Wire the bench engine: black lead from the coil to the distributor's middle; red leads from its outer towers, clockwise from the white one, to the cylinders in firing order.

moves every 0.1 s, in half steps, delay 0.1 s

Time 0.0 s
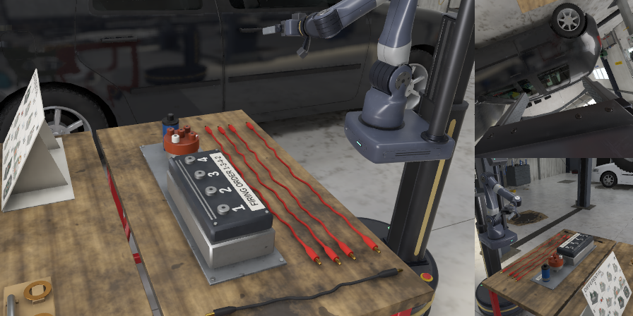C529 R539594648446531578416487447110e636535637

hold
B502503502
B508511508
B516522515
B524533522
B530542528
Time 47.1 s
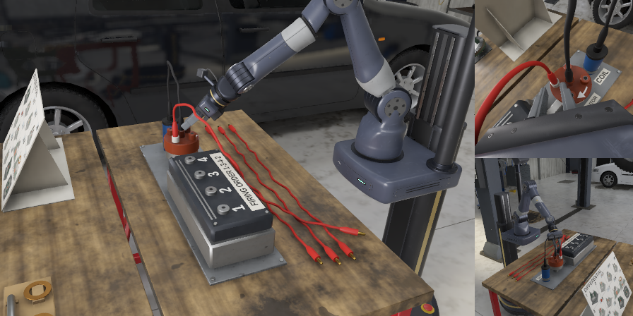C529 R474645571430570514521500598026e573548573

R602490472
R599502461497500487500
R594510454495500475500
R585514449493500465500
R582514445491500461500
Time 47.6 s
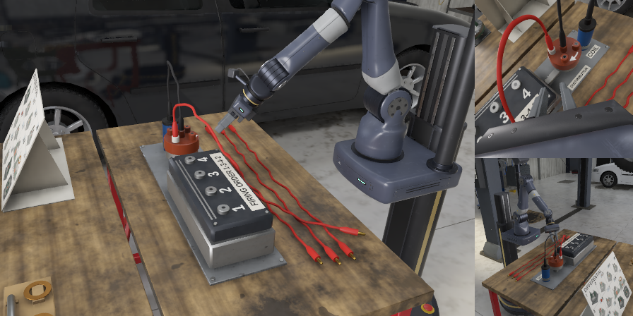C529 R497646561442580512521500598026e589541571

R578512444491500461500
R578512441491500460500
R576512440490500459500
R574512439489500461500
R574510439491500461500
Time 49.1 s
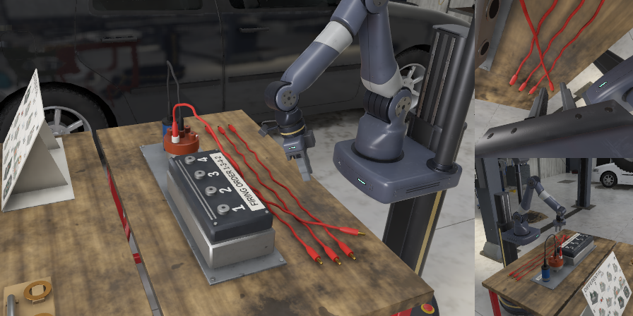C529 R558659514543590490523500597026e581547554

R566546460491502461500
R558550467490502463500
R548550477491502469500
R535546484493500478500
R524538492497500489500
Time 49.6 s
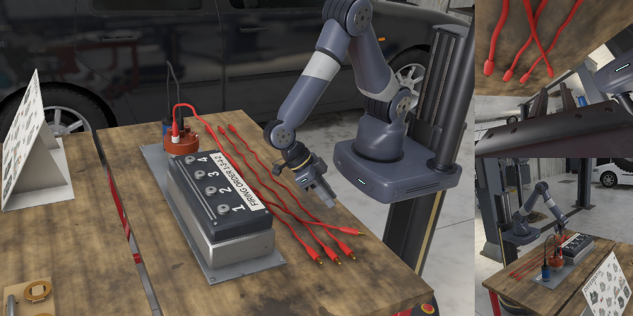C529 R572673506567572484523500597026e569560543

R513522497498500495500
hold
hold
R501500503
hold
hold
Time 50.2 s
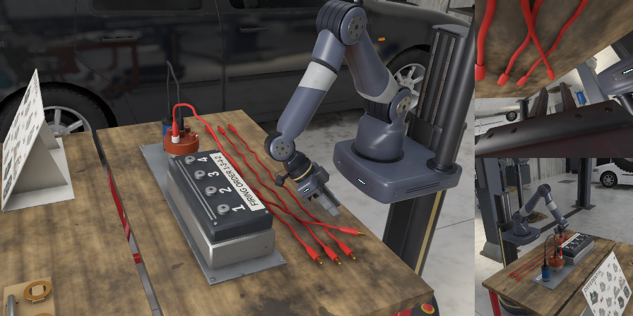C529 R573676506569570484523500597026e567562541

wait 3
R501498503
hold
hold
R513520497499506502500
R526542493501512503500
R534548491501514503500
R532540490499512502500
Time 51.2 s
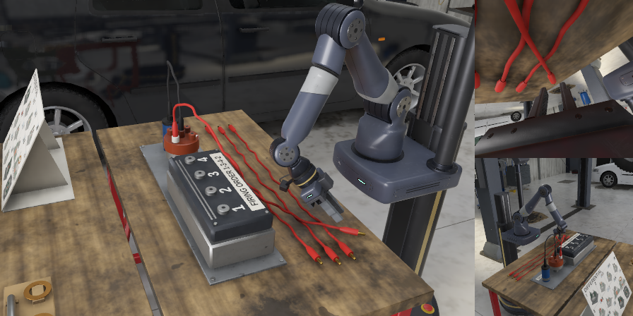C529 R578683504567571479530500595026e566564538

R530532490
R526526493
R518518496
R514510498
R509504500
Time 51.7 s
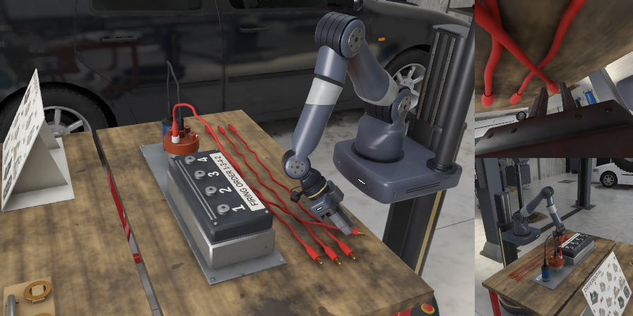C529 R584689502566571477532500595026e566568534

hold
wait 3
R500500500500500500474
hold
hold
R501498503
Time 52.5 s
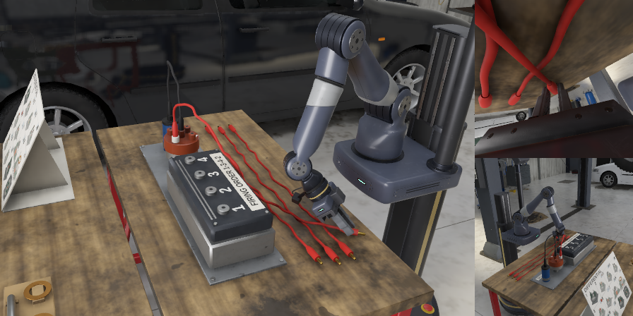C529 R584690502566571477532500595015e566568533

hold
hold
R501482503
R499452502501500503500
R496432500503498513500
R489430499503496524500
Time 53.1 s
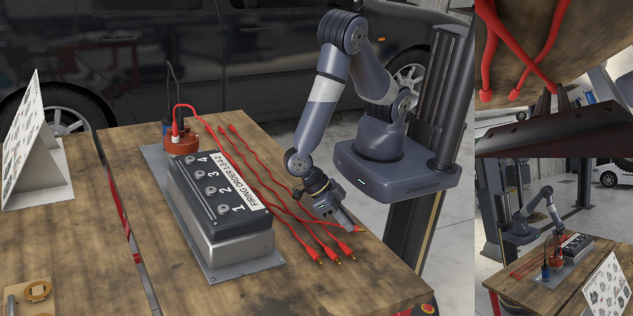C529 R584683502565573478532500595015e572561537

R481434497506496532500
R471438494506494537500
R465442489506494537500
R460446486507494535500
R455450483507494535500
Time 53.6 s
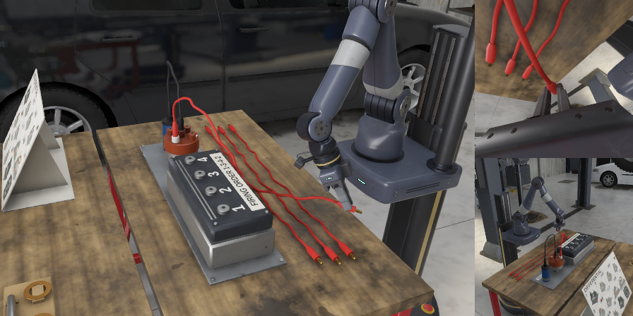C529 R577666500540590484527505596015e590546548

R450454483506494537500
R445458481506496537500
R442460477507496535500
R440464476507494535500
R438468477508494538500
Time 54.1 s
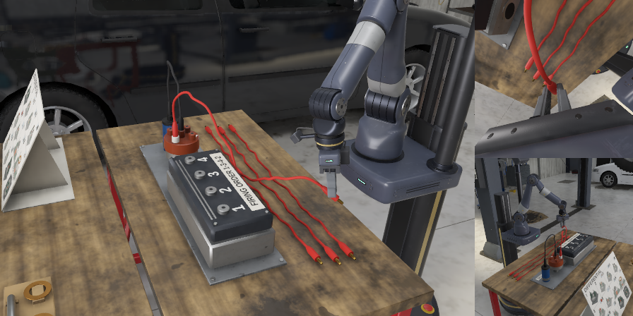C529 R561654493506600492520506598015e597543551

R438470477508494538500
R434470475506494537500
R434472475506494537500
R433474477506494537500
R432474479506494537500
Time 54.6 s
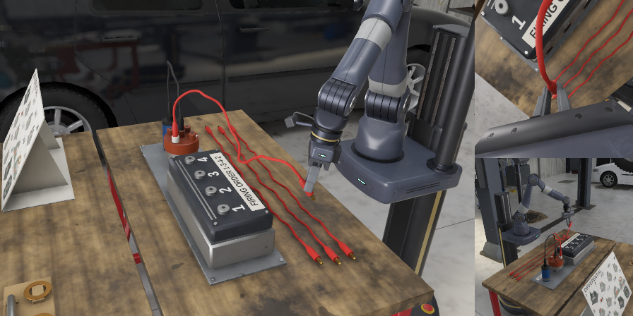C529 R543646486472596498512506599015e598544547

R430474480506496537500
R430476482506496537500
R430480484507494535500
R429482486506494537500
R427486489506494537500
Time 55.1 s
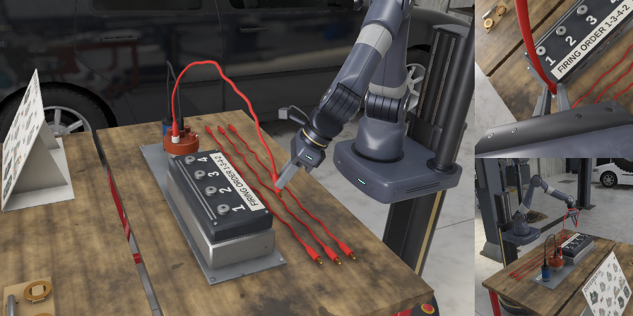C529 R524641481442582502506503600015e595548541

R424494495506494532500
R421502500504496522500
R427508503503498513500
R437508504
R450508506
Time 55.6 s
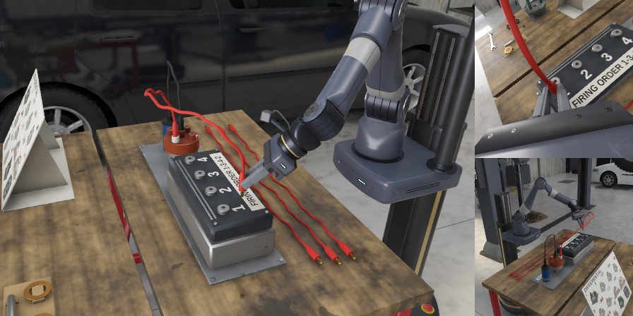C529 R506641480429570503503500600015e587554535

R466506505
R479502505
R492500503
hold
hold
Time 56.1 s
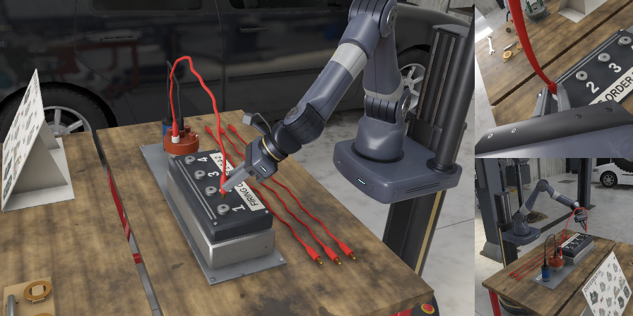C529 R499643480429570502503500600015e584555535

R501498503
hold
hold
hold
hold
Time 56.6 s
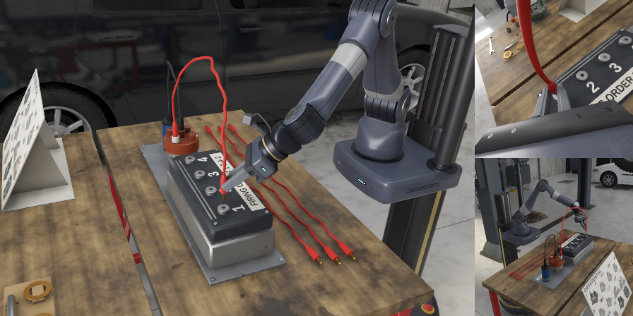C529 R499643480429570502503500600015e584555535

hold
R501512503499500502500
R502526501
R502526501499500502500
R501516503
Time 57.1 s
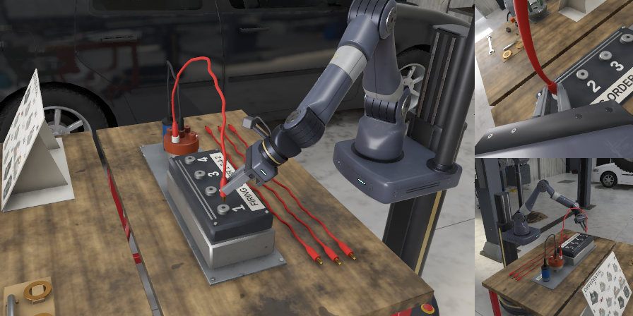C529 R499646480428570502503500600015e583557533

R501512503
R501514503
R501518503
R501524503499500497500
R501534503500500496500
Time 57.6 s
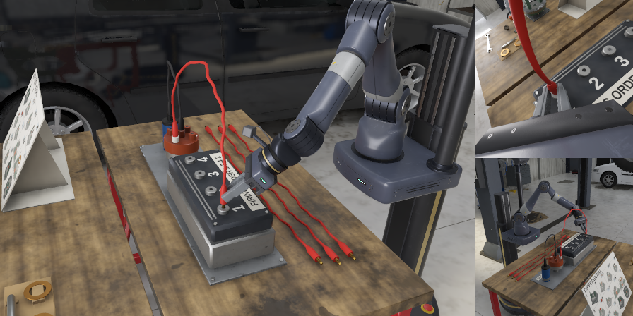C529 R499650480428569502503501600015e582558532

R499548502500500491500
R498548504500500491500
R498554504499500488500
R498548504
R498544504
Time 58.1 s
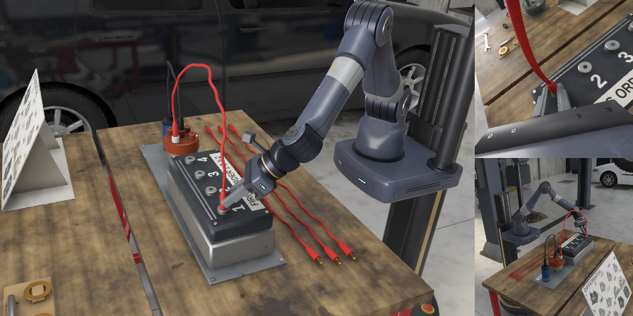C529 R499653480428569501503501600015e580560530

R498530504502500492500
R501514503502500496500
R501504503501500498500
R503494504500500500500
hold
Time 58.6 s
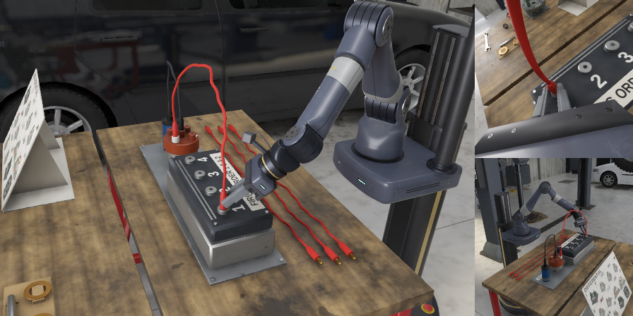C529 R499653480428569502503501600015e581560531

hold
R501492503500500500511
hold
hold
hold
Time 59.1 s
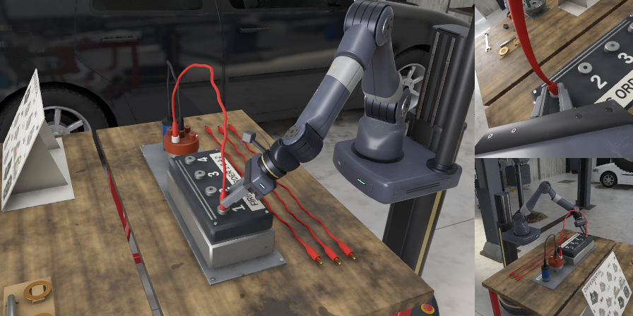C529 R499653480428569502503501600026e581559531

R505498503
R517484502
R535468502
R560460502
R580464503
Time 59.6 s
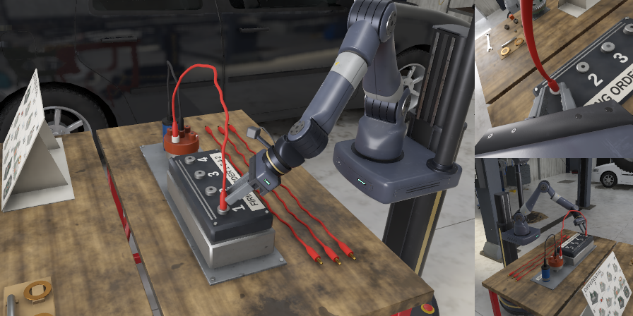C529 R504648480428569502503501600026e586555533

R590476513
R589490528503500499500
R561498561510496498500
R530504590519492498500
R510506599528490498500
